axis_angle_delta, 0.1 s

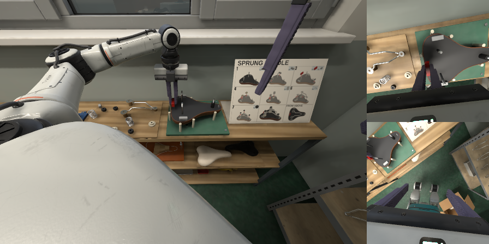R 373 10 352, 0 0 -100, 0 -100 0, 128. L 454 409 110, -1 0 -100, 67 -74 -1, 13. Base. Camera 130 53 468, 51 46 -73, 67 -75 0

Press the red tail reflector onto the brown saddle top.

right position: -0.1 0.0 0.0
left position: 0.3 -0.1 -0.6; rotation: -0.36 -0.32 0.88 1.0; gripper: 0.0
base: 0.0 0.0 0.0
